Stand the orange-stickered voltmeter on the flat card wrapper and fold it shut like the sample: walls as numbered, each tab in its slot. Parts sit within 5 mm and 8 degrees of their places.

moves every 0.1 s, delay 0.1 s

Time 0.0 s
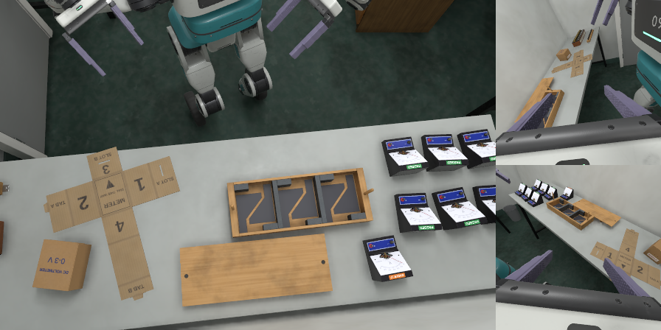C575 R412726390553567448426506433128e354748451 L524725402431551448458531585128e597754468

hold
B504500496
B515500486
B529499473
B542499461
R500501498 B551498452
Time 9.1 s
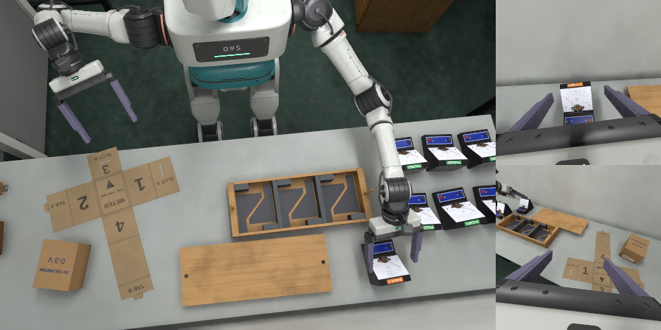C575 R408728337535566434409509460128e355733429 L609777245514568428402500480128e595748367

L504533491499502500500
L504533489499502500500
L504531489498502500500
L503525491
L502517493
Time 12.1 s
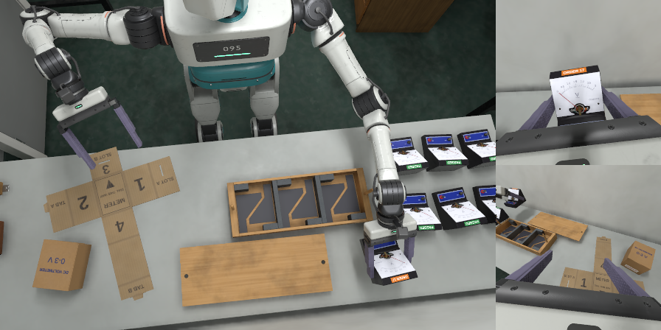C575 R412730317537566435409512460128e351723416 L601765242516565426402500478100e592745363

R509506471499500499500 L456476515500497500500e497499497
R509506472500500498500 L453481515500497500500e499495497
R509507472 L452486515500498500500e499491495
R509508472499500499500 L452490516501498501500e495492493
R510509472499500499500 L451493516501498501500e493490491
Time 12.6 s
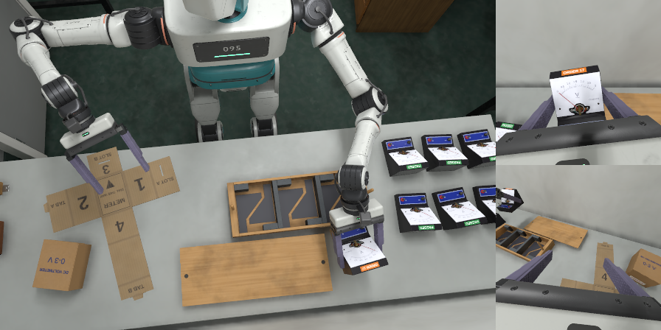C575 R418734301539566436410514459128e350717403 L576754251521565427404501473100e592743362

R510510473500500499500 L449495515500498500500e493484489
R510509473500500499500 L449496515500498500500e490483487
R510510473500500499500 L450497516501498501500e486481485
R510510473499500499500 L450499515501498501500e483478484
R510511474500500498500 L451500514500497500500e481474484
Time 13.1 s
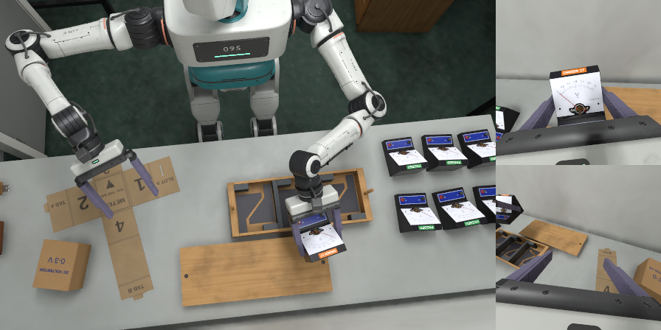C575 R424740284541565436410516459128e353712387 L545752260524565428405500468100e584732353

R510512474 L451501513500497500500e475473483
R511512474 L450501513e472471484
R511512474499500499500 L450502513501498501500e466475485
R511512475 L451503512500497501500e462479487
R511513475500500499500 L450504511500497500500e458481489
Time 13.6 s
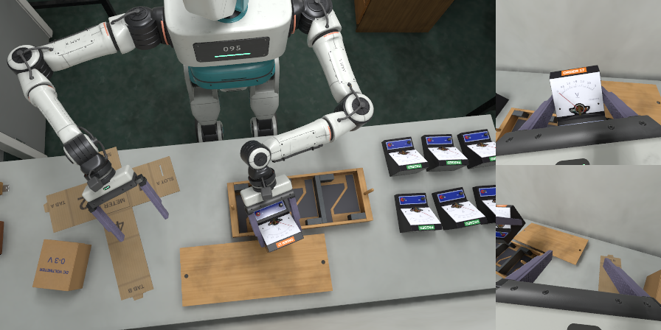C575 R431747269543564436411518459128e358710374 L518753267528565430407500463100e567718345

R511514475500500498500 L450504509500498500500e454485492
R512513475 L449504507500498500500e450494495
R512513476500500499500 L449505506500498500500e448495499
R510512479 L455505504500498500500e454491503
R507510483 L466503502e464494504
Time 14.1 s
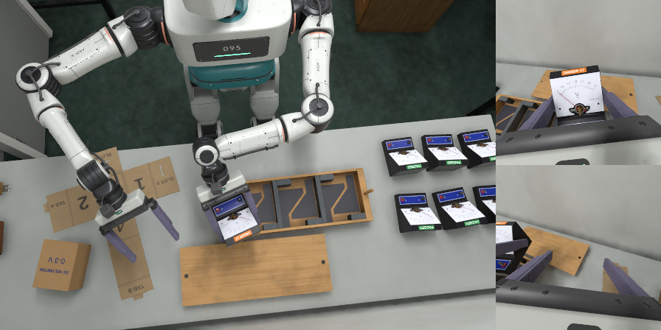C575 R437755256544564437411521458128e366711362 L491756270532565431409501458100e539713343

R505505490499500499500e507499491 L479501501500500501500
R503502496 L491500500500500501500
hold
hold
hold
B500500502
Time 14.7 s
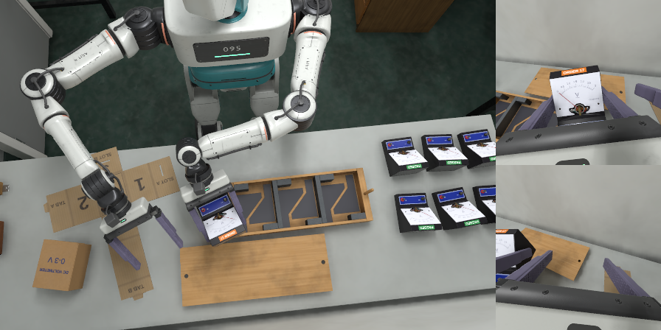C575 R439756253545563436412521458128e368711359 L485756270532566432409500458100e533712344

B500500509
B500500518
B500500527
R501500500 L501500500 B500500536
R501500500 B500500544
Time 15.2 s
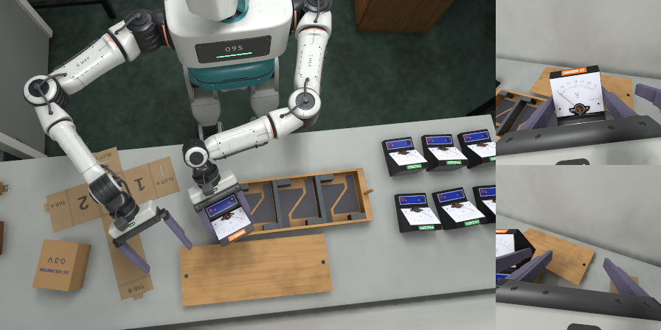C575 R447756251548563439414521454128e371711354 L493756271536566433412500453100e538712346

B500500552
R501500500 L501499500 B500500559
R501500500500499501500 B500500565
L501499501 B500500569
R501499500500500500500 B500500573
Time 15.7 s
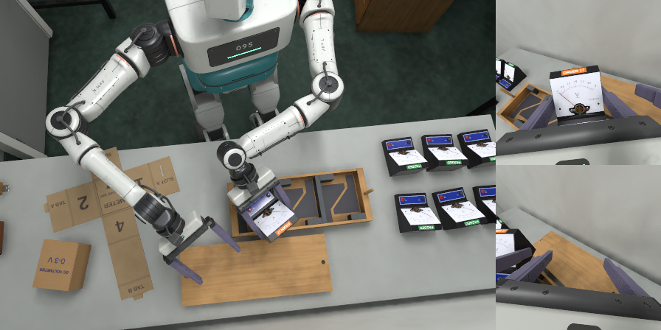C575 R490756247561563452428521434128e395711325 L530757276550566444425500434100e558712362

B500500577
B500500579
L501500500500499500500 B500500579
B500500578
B500500577
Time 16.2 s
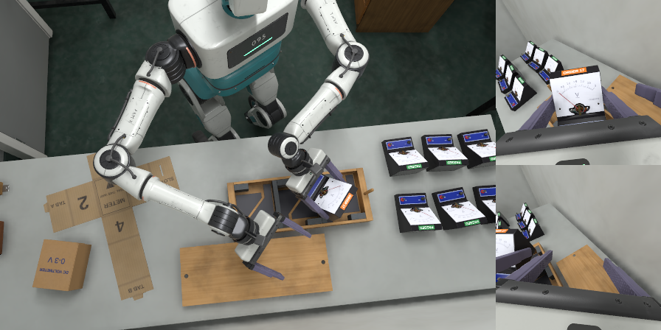C575 R539756254572563471448521417128e422711306 L569757294564566459446500416100e571712382

L499499500 B500500574
B500500570
B500500566
B500500560
B500500553
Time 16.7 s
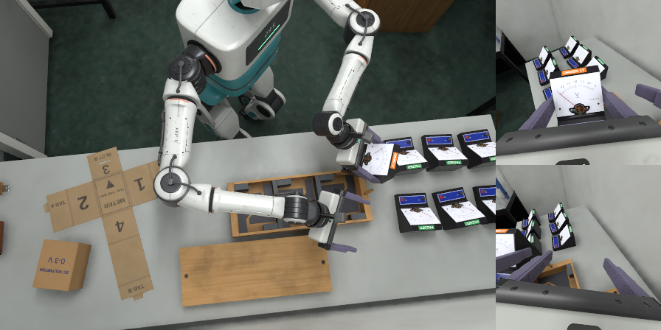C575 R588756278577563494475521405128e465711292 L605757325573566481474500403100e581712411

R499500500 L499499500 B500500546
B500500538
R499500499 L499499499 B500500529
B500500520
R498500499 B500500511
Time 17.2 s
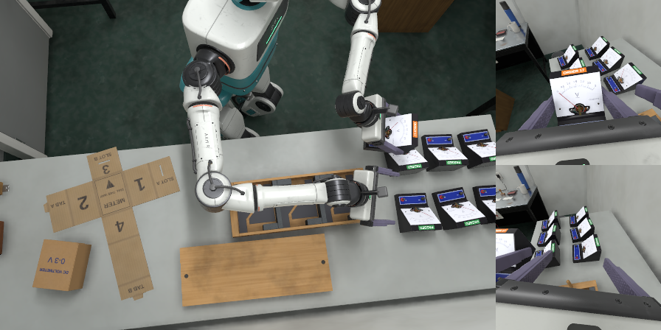C575 R609756295577563505490521403128e483711290 L619756344575566492489500401100e582712424

R498500499 L499500499 B498500503
B493500499
L498499500500501499500 B484500496
B474500494
B466500493
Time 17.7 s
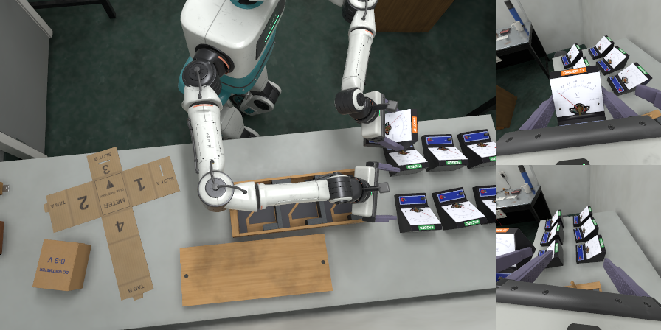C575 R605756297577563506490521403128e476711293 L615757346575565492489500401100e576712426

B459500492
L500499500 B452501490
B446501488
R499498501 B441501487
B437500487
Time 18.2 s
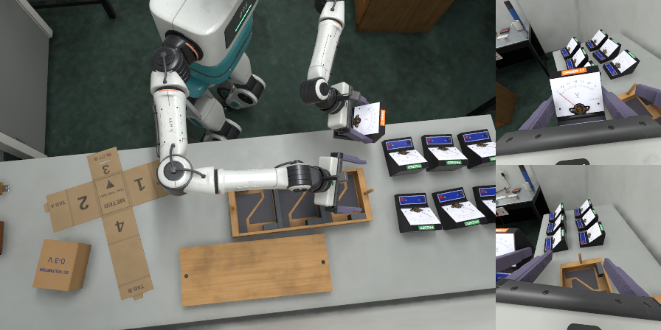C575 R581756304577563503487521403128e453711303 L592757352575565489486500401100e557712433

B434501487
B433501486
B433501485
B433501486
B435501486
